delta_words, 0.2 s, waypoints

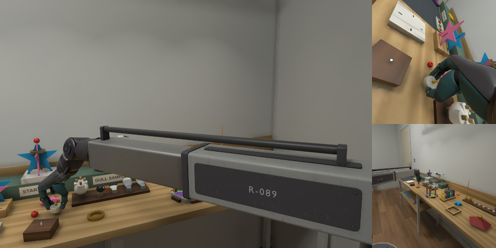R -439 381 757, 2 98 18, -99 0 11, 28, tips 15 25 122, 24 69 123, 6 69 123, -8 28 67, -17 31 58. Base. Camera 1216, 0 15 99, 100 2 0

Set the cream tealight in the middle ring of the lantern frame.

R right 10 up 35 away 3 cw 1 close 15t501515496i499493499m500492498r500500497l500500500 B500500500
